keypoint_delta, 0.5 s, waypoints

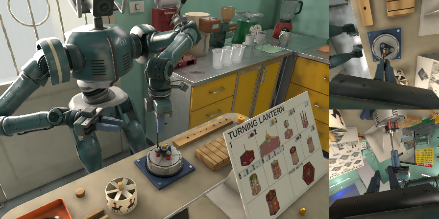R -146 444 648, 97 0 -25, 25 1 97, 22. L -11 465 666, 0 100 0, 28 0 -96, 5. Base. Camera 1456, 0 51 86, 100 -1 0

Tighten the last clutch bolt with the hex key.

R500500500499500500500500500 L499505502503500506498500494 B500500500
